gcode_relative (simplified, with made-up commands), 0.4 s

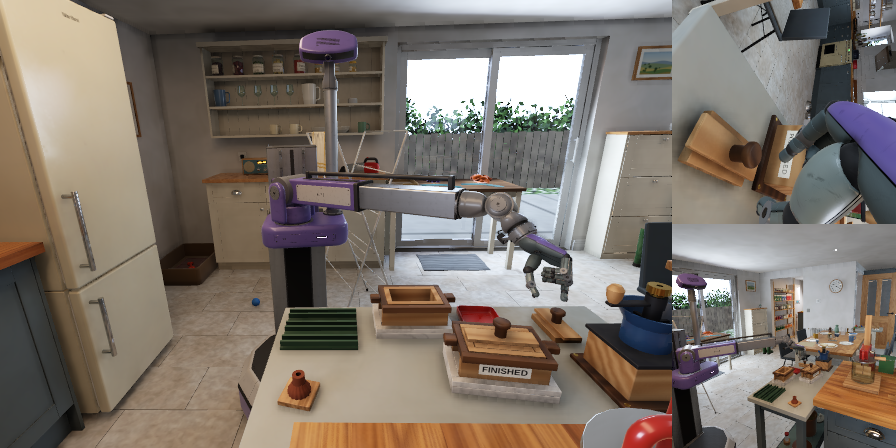R 744 603 90, 54 -28 -79, 46 89 0, 21, tips 15 19 122, 15 74 123, 6 37 87, -9 31 79, -18 32 70. Base. Camera 1366 69 458, -96 8 -28, 9 100 -2

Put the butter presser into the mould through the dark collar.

G91 G1 X1.8 Y12.2 Z-16.5 A-0.3 B-0.5 C2.7 S20.9
